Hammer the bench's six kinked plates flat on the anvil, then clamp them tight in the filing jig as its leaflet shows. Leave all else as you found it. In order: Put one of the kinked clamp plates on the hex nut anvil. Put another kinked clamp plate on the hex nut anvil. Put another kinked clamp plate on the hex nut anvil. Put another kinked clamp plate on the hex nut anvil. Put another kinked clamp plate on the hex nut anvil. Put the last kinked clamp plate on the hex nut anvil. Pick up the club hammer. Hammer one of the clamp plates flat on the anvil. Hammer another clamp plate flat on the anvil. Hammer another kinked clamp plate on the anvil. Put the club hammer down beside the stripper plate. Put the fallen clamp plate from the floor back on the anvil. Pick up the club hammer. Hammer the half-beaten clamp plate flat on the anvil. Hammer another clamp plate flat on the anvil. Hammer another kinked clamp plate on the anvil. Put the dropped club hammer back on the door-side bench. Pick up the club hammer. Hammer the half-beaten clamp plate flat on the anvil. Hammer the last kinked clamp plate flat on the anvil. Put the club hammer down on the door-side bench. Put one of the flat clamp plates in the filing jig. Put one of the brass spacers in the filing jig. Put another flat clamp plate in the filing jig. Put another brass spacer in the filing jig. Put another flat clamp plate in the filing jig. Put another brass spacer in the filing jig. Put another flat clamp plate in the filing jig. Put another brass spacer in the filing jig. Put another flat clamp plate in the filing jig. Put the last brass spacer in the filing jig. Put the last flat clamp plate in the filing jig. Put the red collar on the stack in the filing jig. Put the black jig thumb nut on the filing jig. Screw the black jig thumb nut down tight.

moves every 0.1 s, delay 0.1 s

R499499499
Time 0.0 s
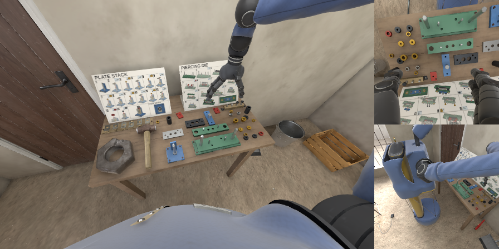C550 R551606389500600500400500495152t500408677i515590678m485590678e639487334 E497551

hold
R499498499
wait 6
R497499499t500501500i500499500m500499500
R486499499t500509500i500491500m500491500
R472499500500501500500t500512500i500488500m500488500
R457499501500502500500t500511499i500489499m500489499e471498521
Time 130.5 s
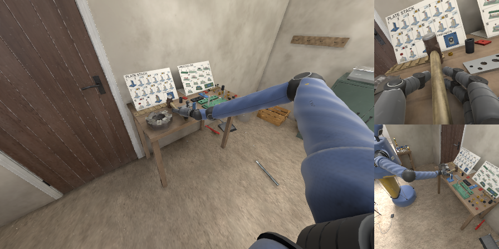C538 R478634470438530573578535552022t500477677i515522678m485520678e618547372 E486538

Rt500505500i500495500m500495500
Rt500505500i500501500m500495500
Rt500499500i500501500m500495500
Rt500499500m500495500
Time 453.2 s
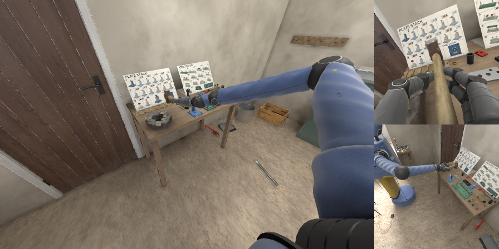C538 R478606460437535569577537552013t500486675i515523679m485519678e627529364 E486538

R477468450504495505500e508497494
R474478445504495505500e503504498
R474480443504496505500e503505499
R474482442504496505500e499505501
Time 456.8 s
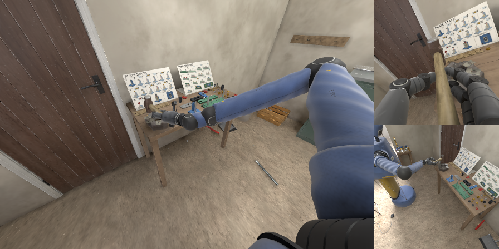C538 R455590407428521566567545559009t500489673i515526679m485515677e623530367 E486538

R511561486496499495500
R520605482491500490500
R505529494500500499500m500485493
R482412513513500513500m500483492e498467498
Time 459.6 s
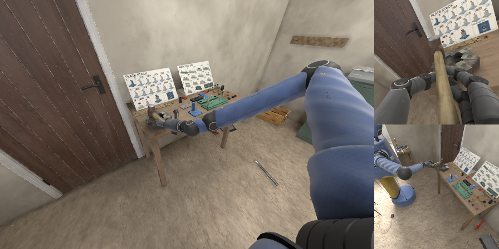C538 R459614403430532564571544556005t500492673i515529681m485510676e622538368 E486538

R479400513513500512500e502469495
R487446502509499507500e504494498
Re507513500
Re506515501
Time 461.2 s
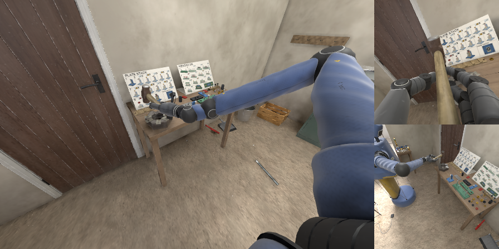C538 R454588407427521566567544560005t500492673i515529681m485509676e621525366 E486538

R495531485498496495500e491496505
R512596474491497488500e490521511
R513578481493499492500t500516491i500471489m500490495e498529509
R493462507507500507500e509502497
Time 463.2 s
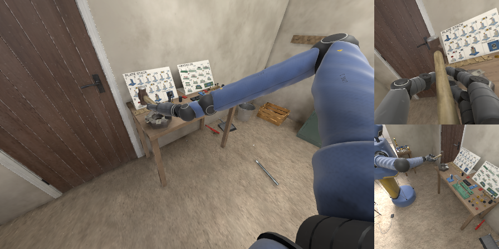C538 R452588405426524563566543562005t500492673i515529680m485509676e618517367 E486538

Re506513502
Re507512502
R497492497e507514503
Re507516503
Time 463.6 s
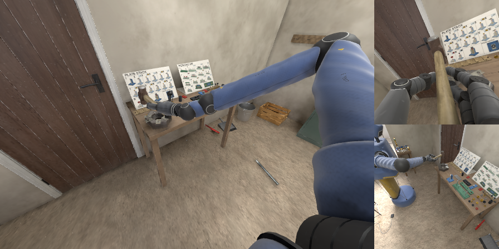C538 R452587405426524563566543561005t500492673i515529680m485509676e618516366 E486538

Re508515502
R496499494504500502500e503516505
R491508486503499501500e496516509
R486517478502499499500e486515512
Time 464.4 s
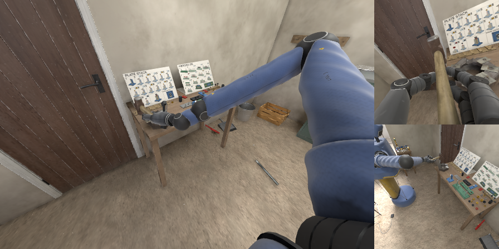C538 R445604393428534560569540560005t500492673i515529680m485509676e604517373 E486538

R494526490e496540512
R497521496e504542509
R498514498e508537507
R497505498e509529504
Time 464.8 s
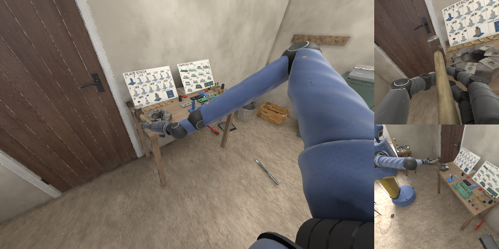C538 R444611392429535561570539560005t500492673i515529680m485509676e601524376 E486538

R497500497e510524503
R498495498e511519502
R500493500e512517502
R501495501e514518501
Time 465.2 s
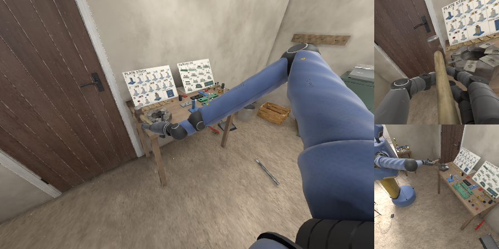C538 R445612392429535561570539560005t500492673i515529680m485509676e602525376 E486538

R502496501e514518500
R502495501e515518500
R502494502e515517500
R501494501e513518501
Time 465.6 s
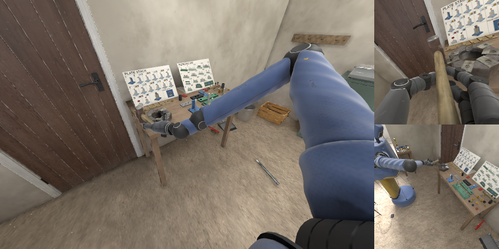C538 R447611394428535561570539560005t500492673i515529680m485509676e604524375 E486538

Re511518502
R497488497e508511502
R494477496e506499500
R495462500504500505500e511490496
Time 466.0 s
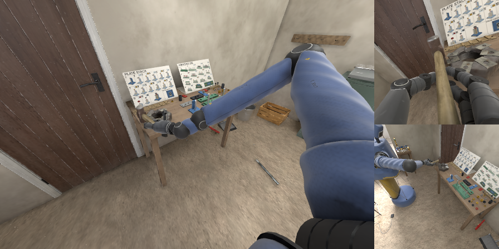C538 R447609393429535561570539560005t500492673i515529680m485509676e604522374 E486538

R500455509504500507500e522492492
R506452519505500508500e531498489
R509457523505500509500e534507489
R508466520505500509500e530513491
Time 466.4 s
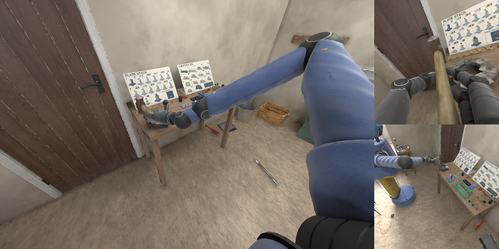C538 R449595400427530561567543560005t500492673i515529680m485509676e612516369 E486538

R505472516505500507500e524513493
R502479509e517513496
R500487503504500504500e512515500
Re508516502
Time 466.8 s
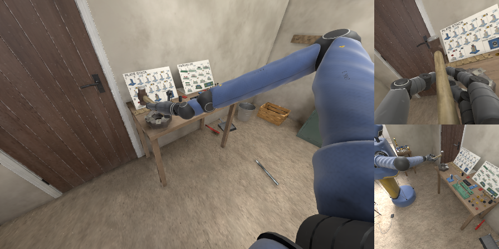C538 R451587406426527562566545560005t500492673i515529680m485509676e617514366 E486538

Re507516502
Re506516503
Re507517503
Re507516502
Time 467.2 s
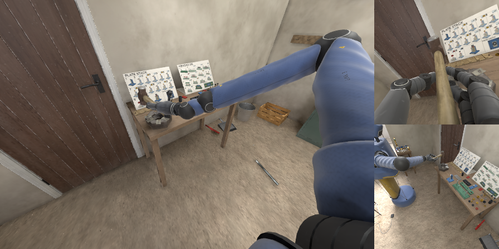C538 R451588406426526562566545560005t500492673i515529680m485509676e617515366 E486538

Re506516502
Re506515502
Re506515502
Re506515503
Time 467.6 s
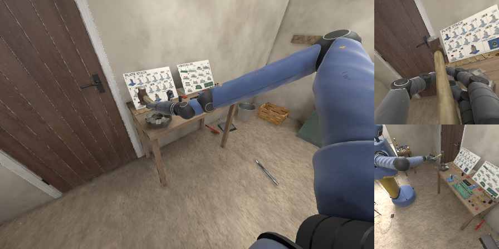C538 R451587406426526562566545560005t500492673i515529680m485509676e617515366 E486538

Re506516503
Re507516502
Re507516501
R497495498e506515502
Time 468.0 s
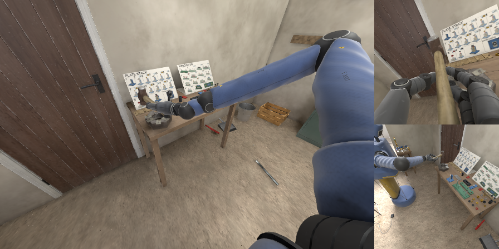C538 R451588406426526562566545560005t500492673i515529680m485509676e617515366 E486538

R496495497e505515503
Re505515503
Re506515503
R498495498e507516503
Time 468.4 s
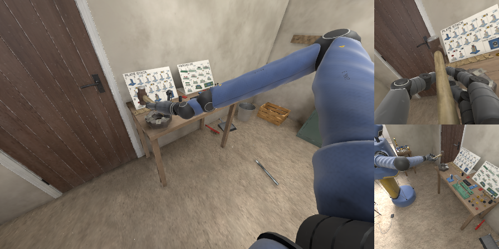C538 R451587405426526562566545560005t500492673i515529680m485509676e616514366 E486538

Re507516502
Re507516502
Re507516502
Re508517501
R501497500504499505500e512522502
R506510501502499505500e516531502
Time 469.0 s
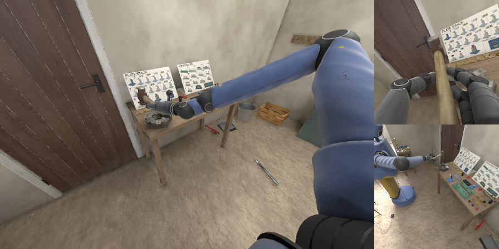C538 R450587405426526561566546560005t500492673i515529680m485509676e617515366 E486538

R518567489495500497500e512545507
R523606478491500491500
R504529491500500500500t500516491i500470489m500491495
R481416515513500512500t500515492m500488494
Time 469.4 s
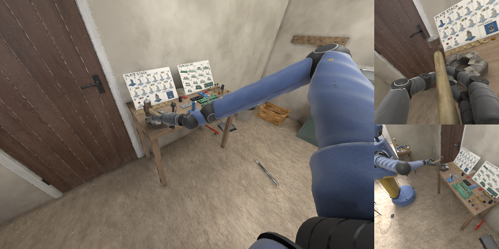C538 R457615401428537558569547556005t500491673i515528680m485508675e619530369 E486538

R480405516512500512500e505470492
R491458502507499506500e502487497
R511560484496499495500t500515491m500491495e502526506
R523606479491500490500
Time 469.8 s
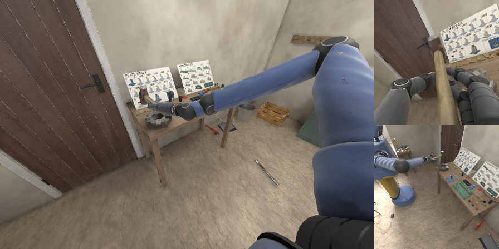C538 R453592406425526561565548560004t500492673i515529680m485507675e619522368 E486538

R507529493499500499500t500516491m500492496e505522503
R481412515512500512500t500515492m500491495e508482493
R478403516512500511500e505473493
R490459501508500506500m500488495e506500498
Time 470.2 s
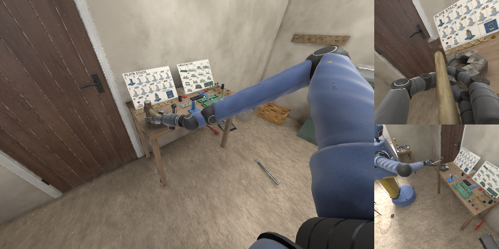C538 R452593406425526561565548559004t500493672i515531680m485508675e618518365 E486538

R512560485496500495500t500515492m500492496e504533507
R523605479490500490500e501544510
R506528494499500499500i500470490e505521504
R481413515513500512500t500514492i500469489m500490495e509487493
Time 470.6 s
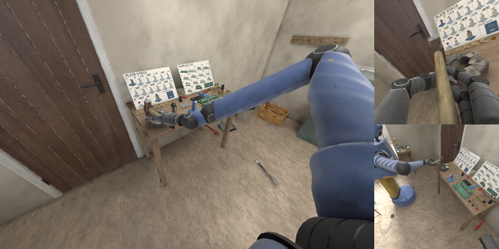C538 R457612402427535558567548556003t500492673i515530680m485506674e619527368 E486538

R478402516513500511500e507477492
R487446503e507496497
Rt500515492m500493497e507512500
R500493502504500504500e507513501
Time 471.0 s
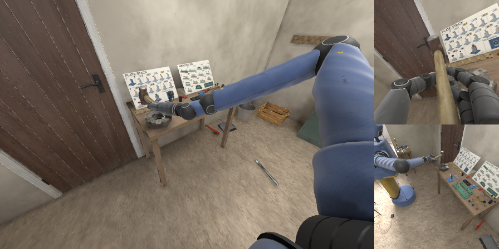C538 R452589407425525561564547560003t500492672i515530680m485506674e620519367 E486538

R498493500504500504500m500493496e506513501
Re505513502
Re504513503
R498494497e506514503
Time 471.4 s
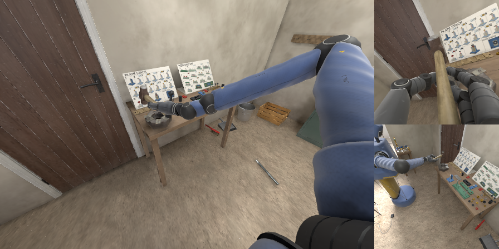C538 R452588407425524561564548560003t500493672i515530680m485506674e619518366 E486538

R500496501e507515502
R505497514504501502500e511515499
R510499528504502501500e515514497
R516500542503503500500e516512496
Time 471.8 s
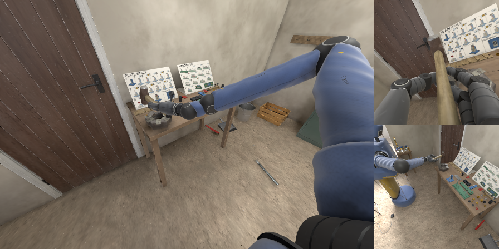C538 R454588411425525562565547560003t500492672i515530680m485506674e621518365 E486538

R519500551503504500500e514510497
R521501554504505499500e508508499
R521503554504505498500e505508500
R521501554503505498500e505508500
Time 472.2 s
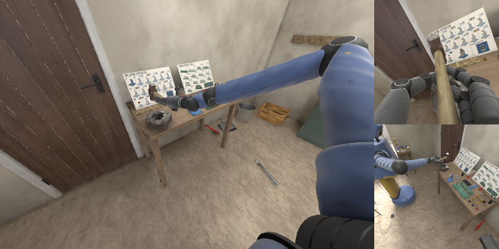C538 R463592435431530566571544555003t500493672i515530680m485506674e623518363 E486538

R522501554503505498500e507525502
R522503553504505499500e508528503
R522509551504505499500e502523505
R516522541504504500500e494523509
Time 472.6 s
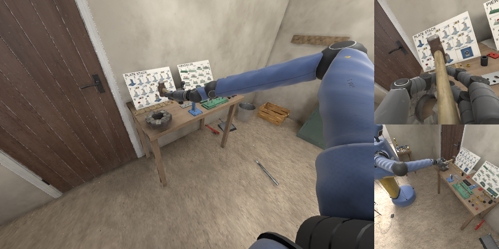C538 R472596456436534569576541550003t500493672i515530680m485506674e624523364 E486538

R510536528e493531511
R505547513e494536511
R502547503e495539510
R499541497505500502500e494535509
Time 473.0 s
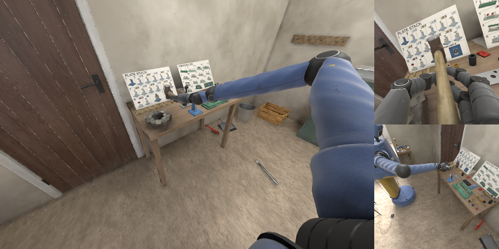C538 R476615467438535570578540548003t500493672i515530680m485506674e621533368 E486538

R498532496e495529507
R498521497e497524505
R498514497e498521504
R499504499e500515502
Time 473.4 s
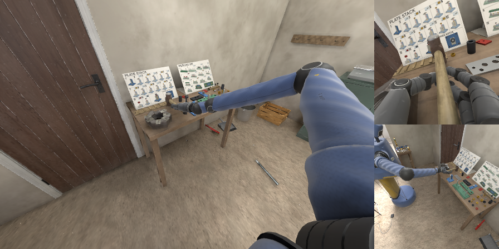C538 R476627466438535570578540548003t500493672i515530680m485506674e618539370 E486538

Re501512501
Re500510501
Re500509501
Re502509500
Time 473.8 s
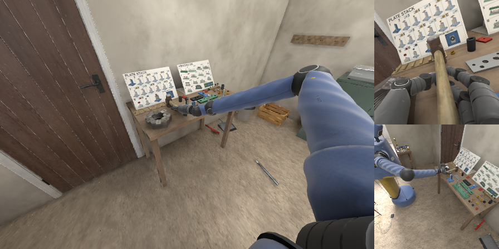C538 R476628467438535571578540549003t500492672i515530680m485506674e618541371 E486538

Re502509500
R498498499500500499500t500512494i500476493m500495498e502509500
Rt500504498i500492498m500498499e502507500
Rt500499500i500501500m500501500
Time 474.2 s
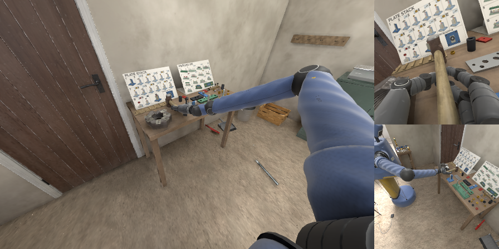C538 R476628467439537570578539548003t500492672i515530680m485506674e619541371 E486538

Rt500498500i500502500m500502500
Rt500497500i500502500m500503500
Rt500496500i500503500m500504500
Rt500481502i500508498m500520501
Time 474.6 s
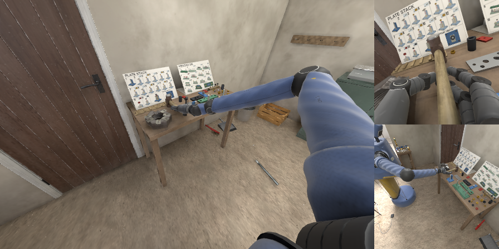C538 R476628467439536570578539548009t500490673i515534680m485509675e619541371 E486538

Rt500476503i500511498m500530502
Rt500480503i500505498m500531502
Rt500489502i500499499m500521501
Ri500494500m500503501
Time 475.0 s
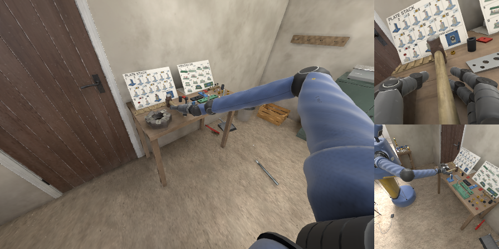C538 R476628467438535571578539549053t500466676i515541678m485541677e619542371 E486538

Rm500495501
Rt500499500i500496500m500493501
Rt500499500
Rm500496500
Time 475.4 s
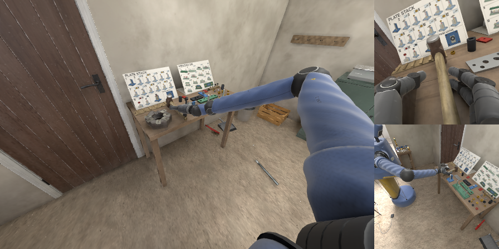C538 R476628467438535571578539549050t500464676i515536678m485538678e619542371 E486538

hold
Rm500497500
Rm500497499
hold
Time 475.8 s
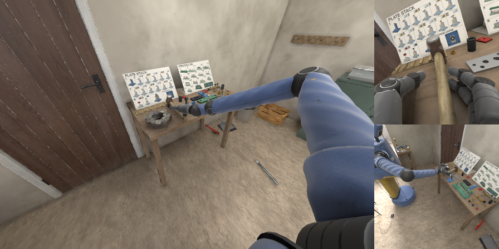C538 R476628467438535571578539549050t500463676i515536678m485536678e619542371 E486538

hold
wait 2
Rm500499500
R500499499
R501499500
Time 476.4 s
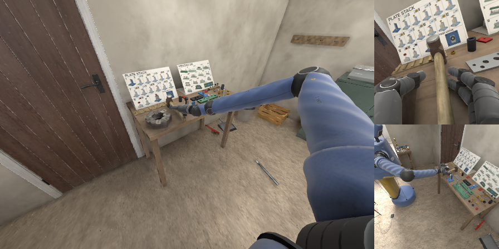C538 R476628467438535571578539549049t500463676i515536678m485535678e619542371 E486538

hold
Rm500501500
hold
hold
R502502496502503500500t500502500i500498500m500499500e498503502
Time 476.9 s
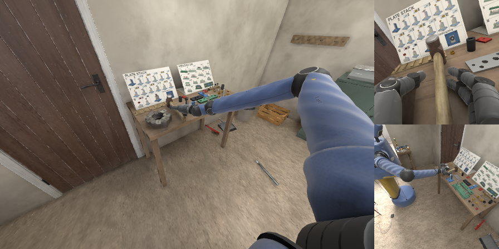C538 R476628467438535571578539549049t500463676i515536678m485535678e619542371 E486538

R505506494505505499500t500509498i500492498m500493499
R504507493505505499500t500503500i500497500m500498500
R503507494504503500500t500511497i500491498m500492498
R502502497502502500500t500497501i500502501m500502501
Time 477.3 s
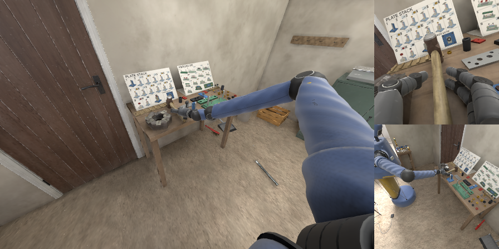C538 R478633466443531576581536546038t500470676i515530677m485531677e618546371 E486538

Rm500502501
hold
hold
Rt500504500i500495500m500496500
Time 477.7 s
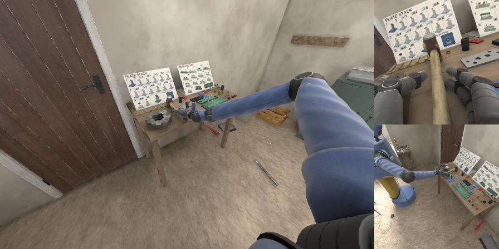C538 R478633465444531577582535546043t500466676i515532678m485532678e618547371 E486538

Rm500495500
Rt500505500i500495500m500495500
Rt500504500i500495500m500495500
Rt500504500i500495500m500495500
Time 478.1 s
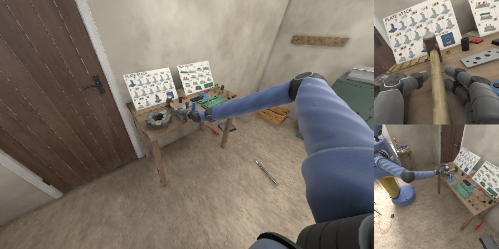C538 R478633465444531577582535546031t500472676i515526678m485526678e618547371 E486538

Rt500504500i500495500m500495500
Rt500504500i500495500m500495500
Rt500504500i500495500m500495500
Rt500504500i500495500m500495500
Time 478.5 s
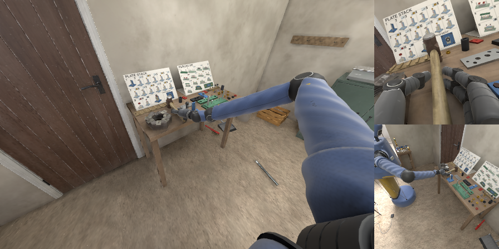C538 R478633465444531577582535546020t500477676i515520678m485520678e618547371 E486538

Rt500504500i500495500m500495500
Rt500501500i500499500m500499500
Rt500503499i500497499m500498499
Rt500506498i500495498m500496498
Rt500507497i500494497m500494497
hold
Rt500508497i500493498m500494498
hold
Rt500507498
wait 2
R499500499
R499501499
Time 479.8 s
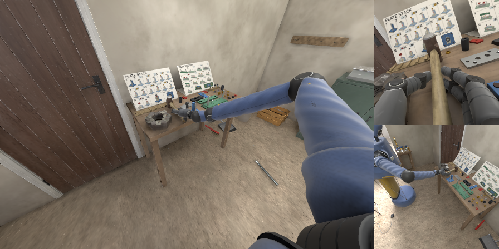C538 R478633465444531577582535546016t500479676i515518678m485518678e618547371 E486538

hold
hold
hold
R499501499
Rm500497499
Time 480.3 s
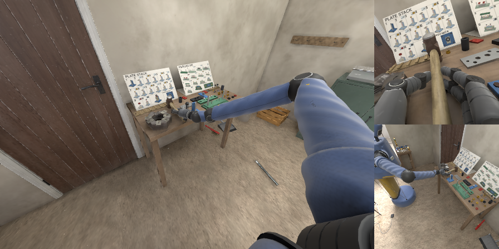C538 R478634466444531577582535546015t500479676i515518678m485516677e618547372 E486538

R499501499
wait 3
Rt500514495i500488496m500495499
Rt500523490i500481492m500488495
Rt500526488i500478491m500486494
